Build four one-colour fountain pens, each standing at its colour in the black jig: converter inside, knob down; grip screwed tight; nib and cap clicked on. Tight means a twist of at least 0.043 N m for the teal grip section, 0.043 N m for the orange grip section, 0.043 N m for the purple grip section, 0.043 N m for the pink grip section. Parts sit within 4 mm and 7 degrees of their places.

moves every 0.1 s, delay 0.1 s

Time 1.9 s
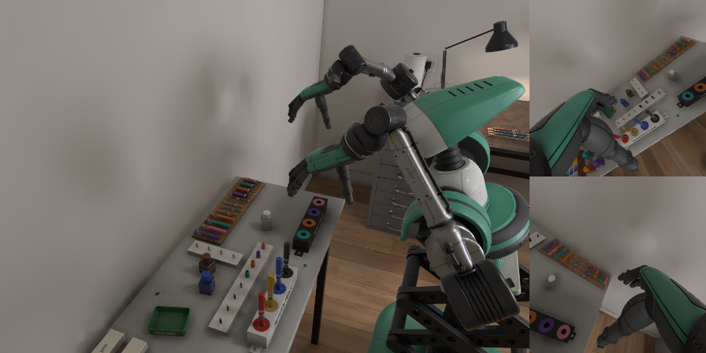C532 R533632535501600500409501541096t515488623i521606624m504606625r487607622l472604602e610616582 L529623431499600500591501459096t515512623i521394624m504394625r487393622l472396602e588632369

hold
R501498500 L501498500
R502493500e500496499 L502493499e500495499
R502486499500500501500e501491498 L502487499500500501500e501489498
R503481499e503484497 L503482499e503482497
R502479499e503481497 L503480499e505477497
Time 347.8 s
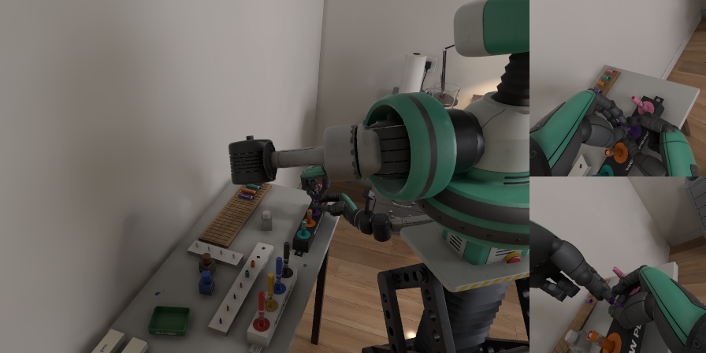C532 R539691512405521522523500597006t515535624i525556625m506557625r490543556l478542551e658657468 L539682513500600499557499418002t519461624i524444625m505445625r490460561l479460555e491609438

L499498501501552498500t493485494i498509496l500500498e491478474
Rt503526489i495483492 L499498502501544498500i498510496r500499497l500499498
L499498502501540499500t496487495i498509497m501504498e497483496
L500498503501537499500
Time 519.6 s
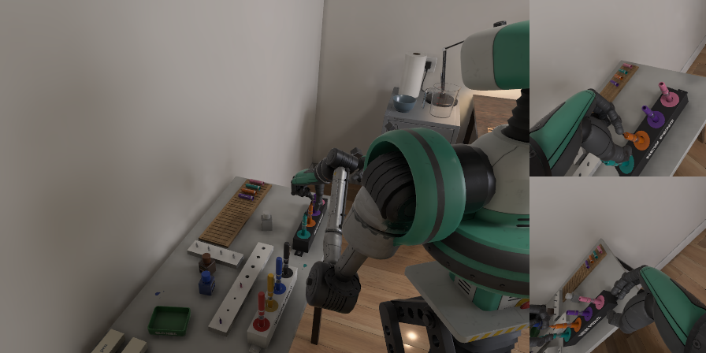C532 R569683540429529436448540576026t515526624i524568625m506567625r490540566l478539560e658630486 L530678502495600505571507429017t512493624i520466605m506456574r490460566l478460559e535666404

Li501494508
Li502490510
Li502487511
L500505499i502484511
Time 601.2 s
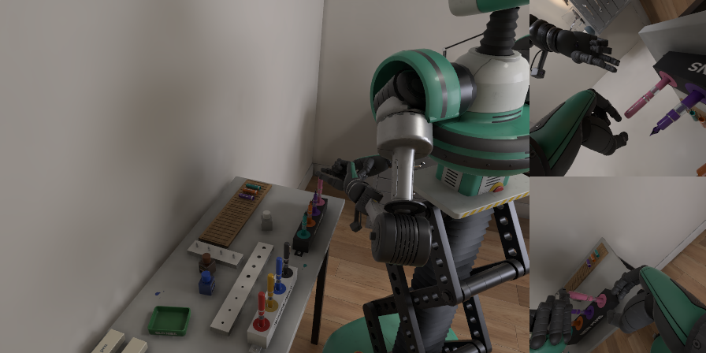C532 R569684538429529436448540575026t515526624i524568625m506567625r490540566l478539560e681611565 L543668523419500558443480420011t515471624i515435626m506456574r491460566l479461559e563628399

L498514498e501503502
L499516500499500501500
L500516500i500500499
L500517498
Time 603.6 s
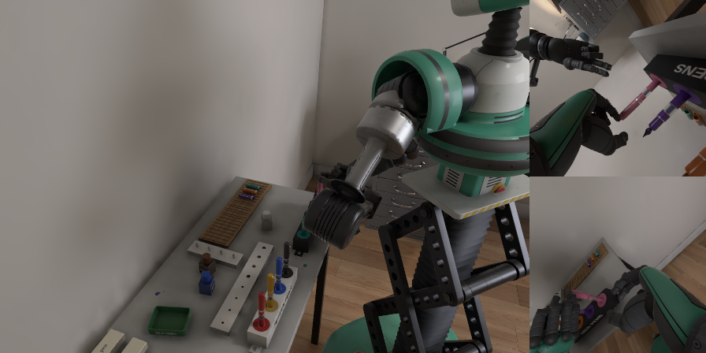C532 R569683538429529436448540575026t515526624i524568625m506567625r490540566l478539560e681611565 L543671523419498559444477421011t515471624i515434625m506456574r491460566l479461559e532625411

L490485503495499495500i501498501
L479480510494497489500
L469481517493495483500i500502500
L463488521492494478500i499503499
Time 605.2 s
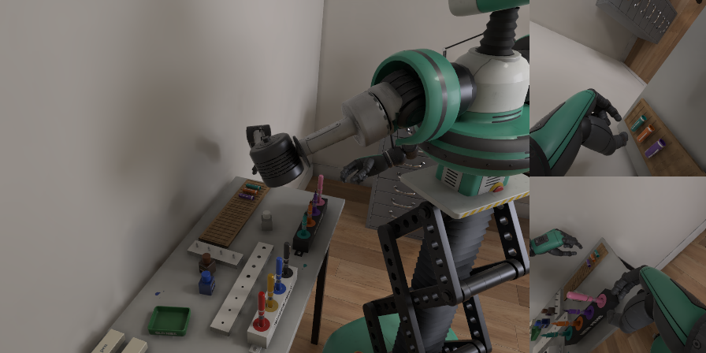C532 R569684538429529436448540575026t515526624i524568625m506567625r490540566l478539560e681611566 L491683551470594512455497411011t514471624i515435625m506456574r491460566l479461559e506611443

L480527511493494477500
L486521507494495483500
L492514504496497490500
L496507500498499496500
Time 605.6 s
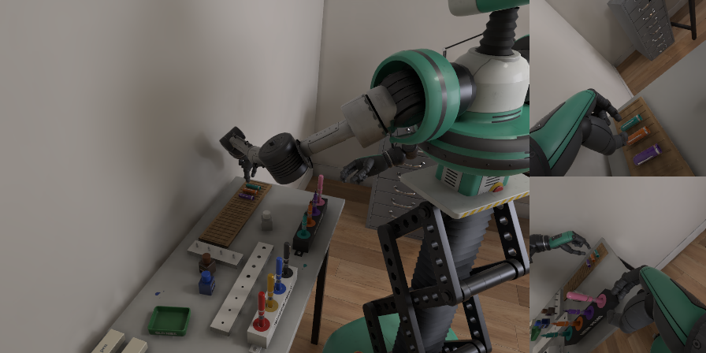C532 R569684538429529436448540575026t515526624i524568625m506567625r490540566l478539560e681611566 L486693555498600501460500408011t514471624i515435625m506456574r491460566l479461559e510620461

hold
L499500499500499500500
hold
hold
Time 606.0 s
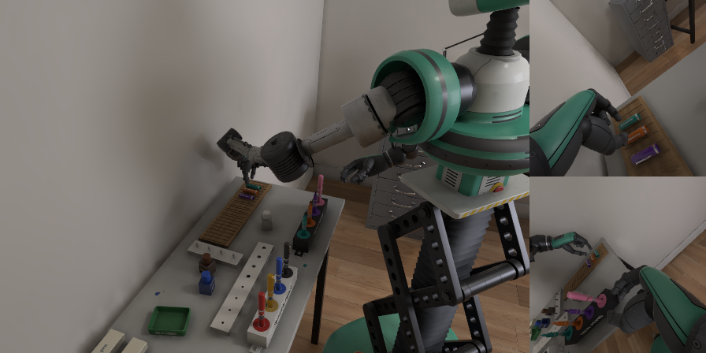C532 R569684538429529436448540575026t515526624i524568625m506567625r490540566l478539560e681611565 L485694555500600500461500408011t514471624i515435625m506456574r491460566l479461559e511621465

L500502502
L501505504
L503509508
L504512510
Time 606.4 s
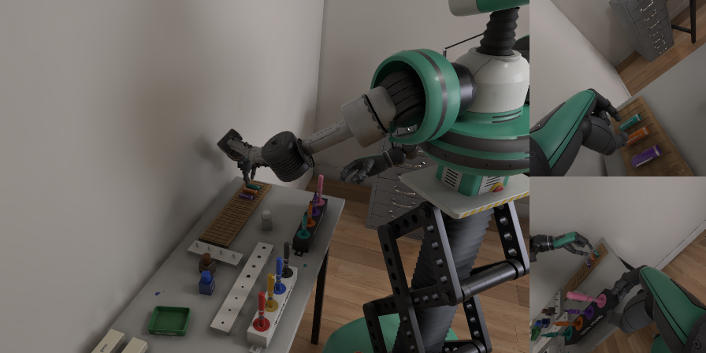C532 R569684538429529436448540575026t515526624i524568625m506567625r490540566l478539560e681611565 L486696556500600500461500408011t514471624i515435625m506456574r491460566l479461559e512621466

L504514509500501500500
L503514507
L502512504
L501510502
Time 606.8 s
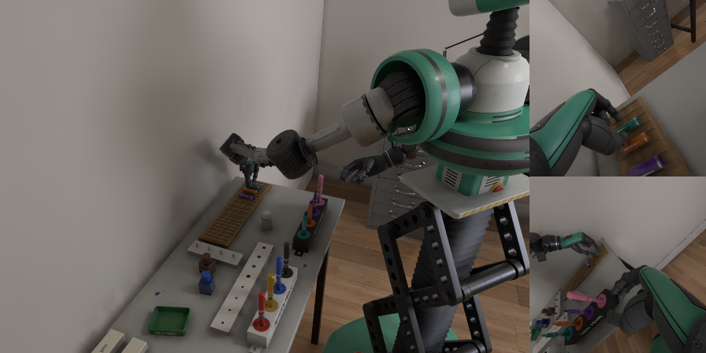C532 R569684538429529436448540575026t515526624i524568625m506567625r490540566l478539560e681611565 L487701560500600500460500408011t514471624i515435625m506456574r491460566l479461559e515623472

L500507500
L500504500
hold
Lt501500500
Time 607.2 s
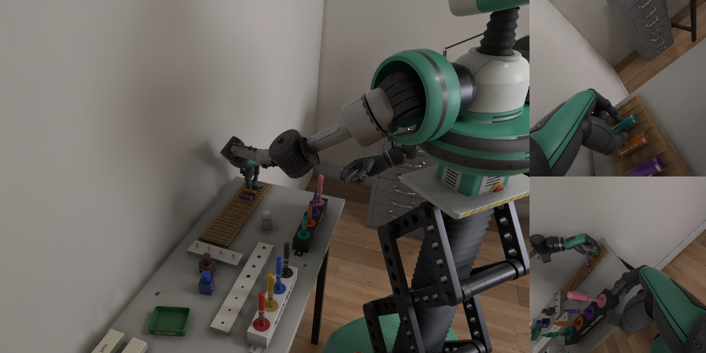C532 R569684538429529436448540575026t515526624i524568625m506567625r490540566l478539560e681611565 L487704560500600500460500408010t515471624i515436625m506456574r491460566l479461559e516624474

Lt501496499i501504499m500500499r499500499l500500499
Lt501492498i501507498m500500497r500500497l500500497
Li501507498l501500497
Lm500500497r500500497
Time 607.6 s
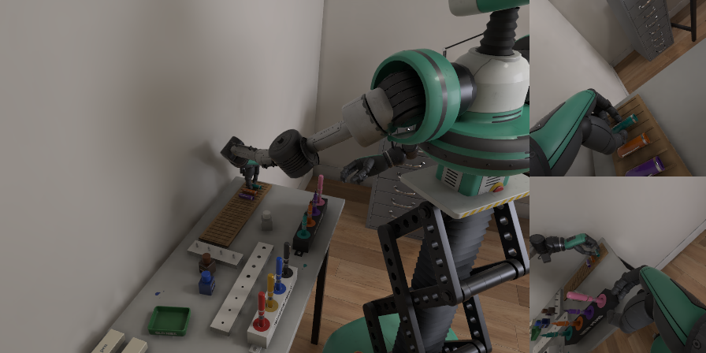C532 R569684538429529436448540575026t515526624i524568625m506567625r490540566l478539560e681611565 L487704560500600500460500408005t515468623i516440624m506456572r490460564l479461558e516624474

Lm500500497r500500497l501499498
Li500504499m500500497l500500498
Lm500500497r500500497l500500498
Lm500500497r500500497l500500498
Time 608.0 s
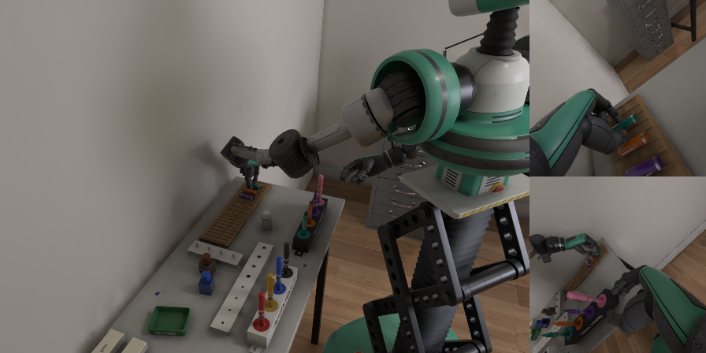C532 R569684538429529436448540575026t515526624i524568625m506567625r490540566l478539560e681611565 L487704560500600500460500408004t515467623i516440624m507456569r491460561l479461555e516624474

Lt501495499m500500497l500499498
Li501504499m500500497r500499498l500499498
Lm500500497
Li501505499r499499498l500499499
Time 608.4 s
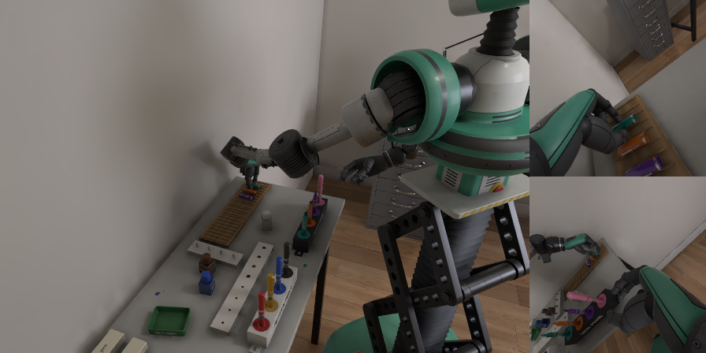C532 R569684538429529436448540575026t515526624i524568625m506567625r490540566l478539560e681611565 L487704560500600500460500408004t515467623i516440624m507456565r491459558l479460552e516624474

hold
hold
L500499500t500495499m500499499r500498499l500499499
L500494500
L500488499500500501500
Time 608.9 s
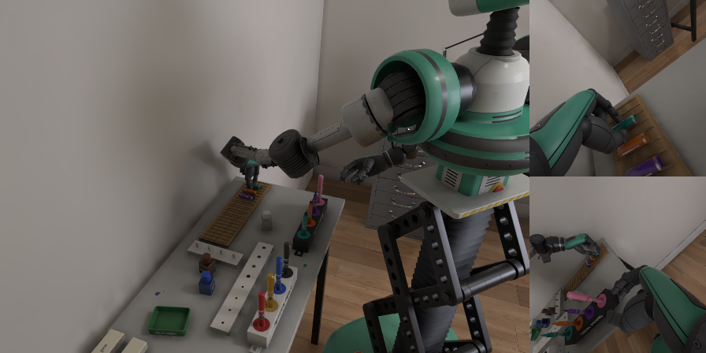C532 R569684538429529436448540575026t515526624i524568625m506567625r490540566l478539560e681611565 L487703560500600500460500408004t515467623i516440624m507455563r490458556l478458551e516624474

L500481494501500503500
L501477486503500505500
L501476470506501511500
L503478457508502516500
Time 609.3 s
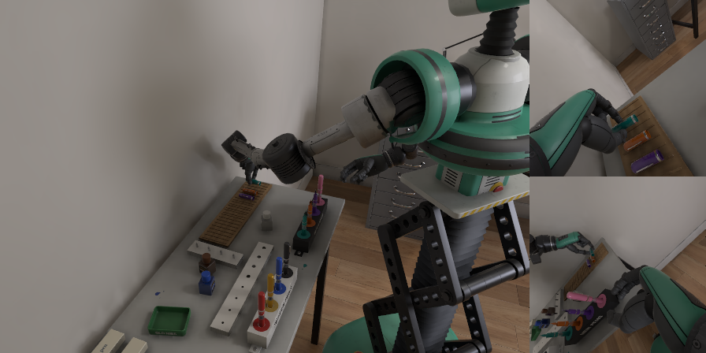C532 R569684538429529436448540575026t515526624i524568625m506567625r490540566l478539560e681611565 L487696557494600503460501408004t515467623i516440624m507455563r490457556l478458551e512623465

L507479448510503520500e485457424
L512479446512503522500
L513483458509503517500
L511489476506502510500
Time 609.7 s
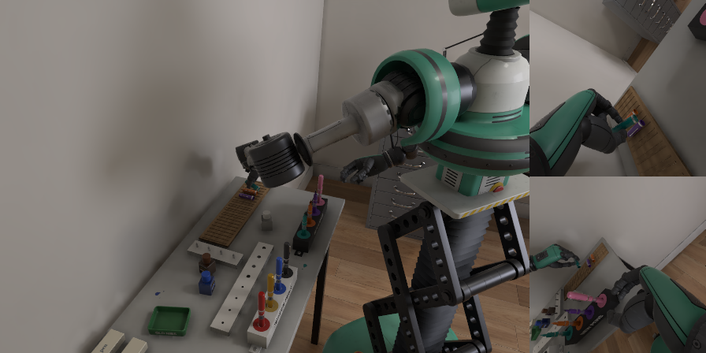C532 R569684538429529436448540575026t515526624i524568625m506567625r490540566l478539560e681611565 L488687536467592519457503410004t515467623i516440624m507455563r490457556l478458551e505606436

L506494487503501506500
L505496489502500505500
L505496490503501505500e502491490
L507496489503501505500e503494490
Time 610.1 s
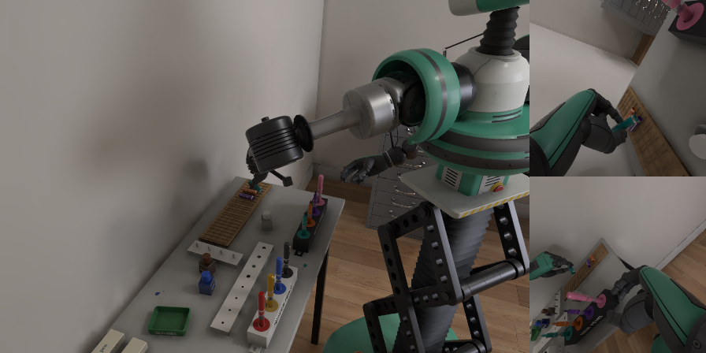C532 R569684538429529436448540575026t515526624i524568625m506567625r490540566l478539560e681611565 L490684530459588524455503411004t515467623i516440624m507455563r490457556l478458551e504594430

L507496488503501505500e504494488
L508495490503501505500
L507496490503501505500
L509493484504501508500
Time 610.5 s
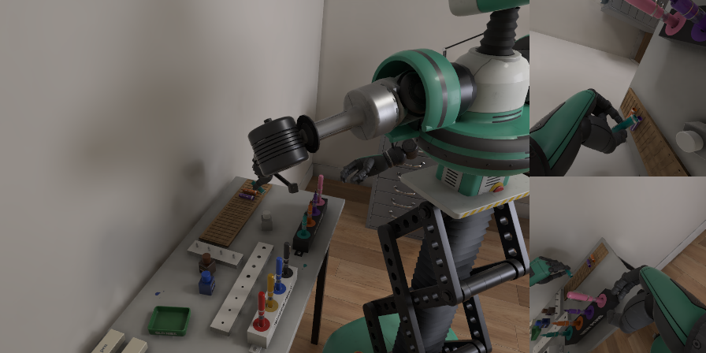C532 R569684538429529436448540575026t515526624i524568625m506567625r490540566l478539560e681611565 L493682526453584529453505412004t515467623i516440624m507455563r490457556l478458551e505592424

L516487473507502514500
L523483462510502519500
L530480459512502523500
L534480460512502524500
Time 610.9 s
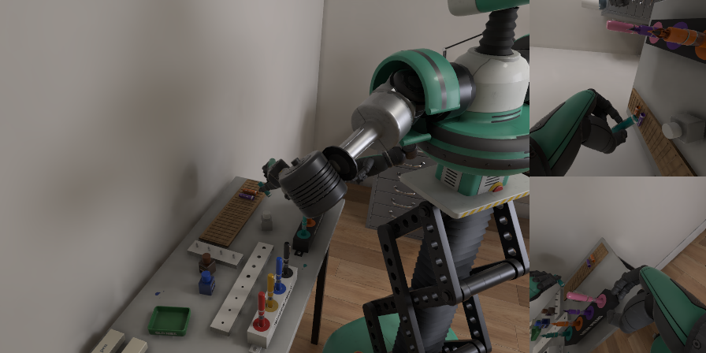C532 R568684538429529436448540575026t515526624i524568625m506567625r490540566l478539560e681611565 L499676515439569539450505414004t515467623i516440624m507455563r490457556l478458551e521601405

L533483468511502521500
L529487476509502518500
L525489480509502516500e582511494
L526491478509502516500e594512507
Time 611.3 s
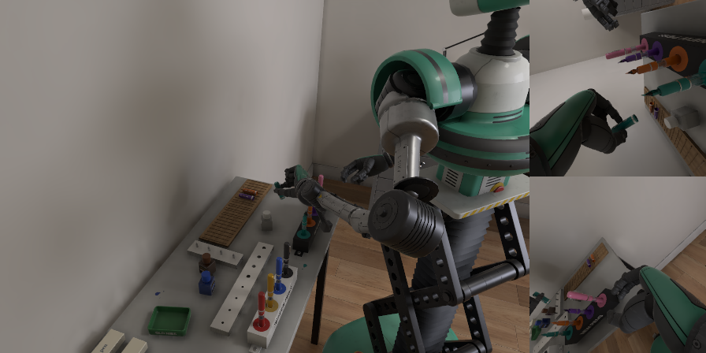C532 R569684538429529436448540575026t515526624i524568625m506567625r490540566l478539560e681611565 L511668502424542550446503416004t515467623i516440624m507455563r490457556l478458551e558609388

L531493475509502517500e604511523
L534494474509503519500e599506535
L532497474510503519500
L527501477509502517500
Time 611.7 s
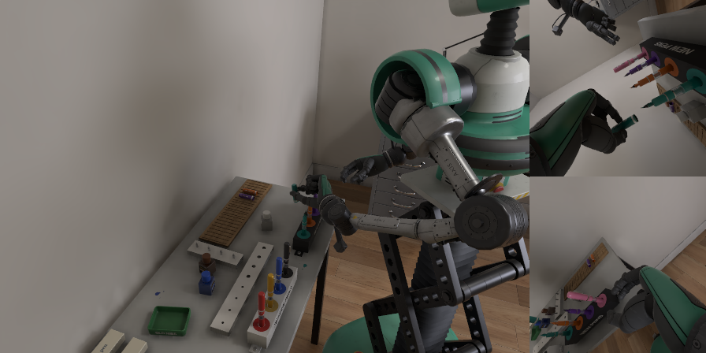C532 R569684538429529436448540575026t515526624i524568625m506567625r490540566l478539560e681611565 L523665491419516556443501418004t515467623i516440624m507455563r490457556l478458551e598613394

L517504484506501511500
L507504492503501505500
L501502497502500502500e498501499
Le497500498
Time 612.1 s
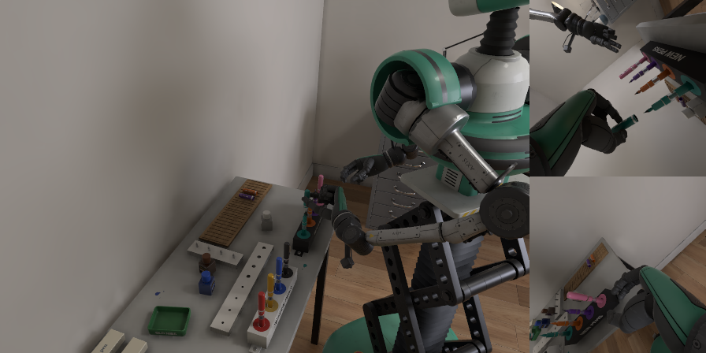C532 R569684538429529436448540575026t515526624i524568625m506567625r490540566l478539560e681611565 L530665485419500559441500419004t515467623i516440624m507455563r490457556l478458551e612613402

L500500500500500500500
hold
hold
L500503500501500499500t501495499i500506499
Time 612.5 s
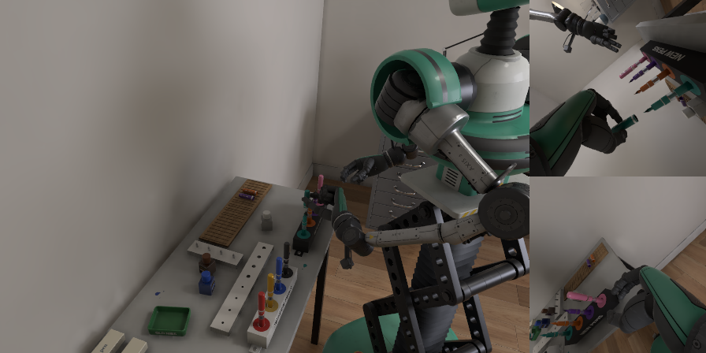C532 R569684538429529436448540575026t515526624i524568625m506567625r490540566l478539560e681611565 L530665485419500558442500419004t515467623i516440624m507455563r490457556l478458551e611612402

L500506500e495503498
L499512500501500499500e490505495
L499517499501500499500t501493499i501507498e486506493
L500518499e484507493
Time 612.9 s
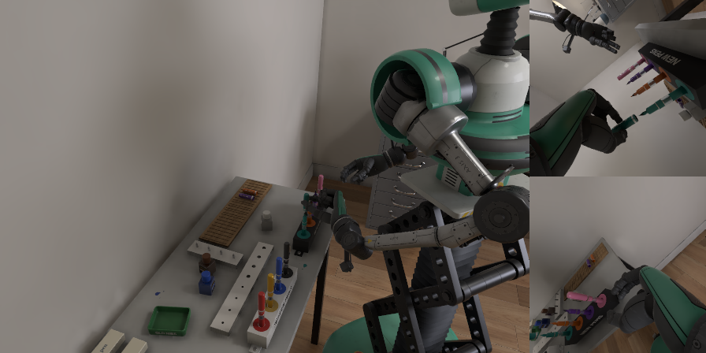C532 R569684538429529436448540575026t515526624i524568625m506567625r490540566l478539560e681611565 L529669485419500558442502419004t515467624i516441625m507455562r490457556l478458551e609614401

L500516500e486506494
L500515500e488506496
L500513500t501492498i501508498e490505497
L500510500e492504498
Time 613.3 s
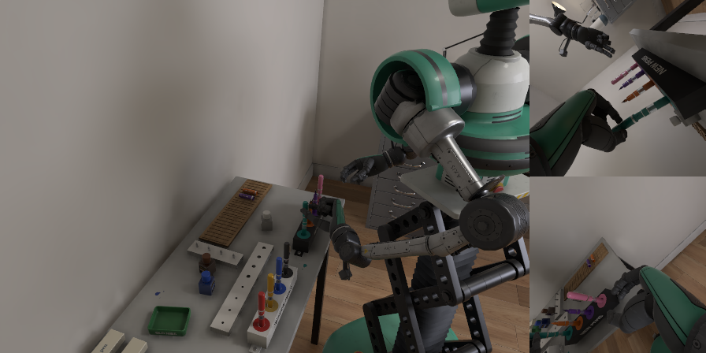C532 R569684538429529436448540575026t515526624i524568625m506567625r490540566l478539560e681611565 L529676485419500558442502419004t515466624i516441625m507455562r490457556l478458551e603616399

L500506500e493502497
L500503500e496500498
Le498500499
hold
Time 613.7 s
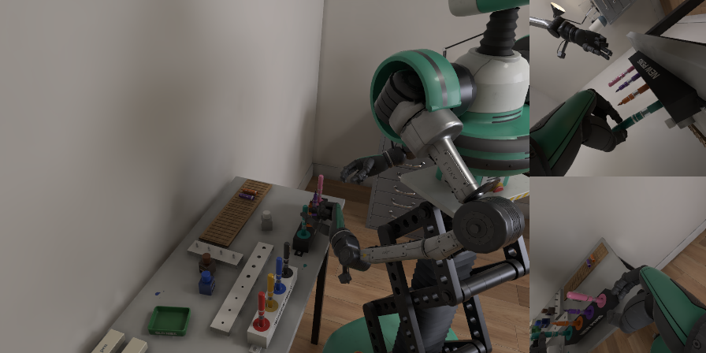C532 R569684538429529436448540575026t515526624i524568625m506567625r490540566l478539560e681611565 L529678485419500558442502419004t515466624i516441625m507455562r490457556l478458551e600618398

hold
Lt501494498i501506498
Lt500498499i500502499
Lt500501500i500499500e496498497
Lt500501500i500499500
Lt500502500i500498500
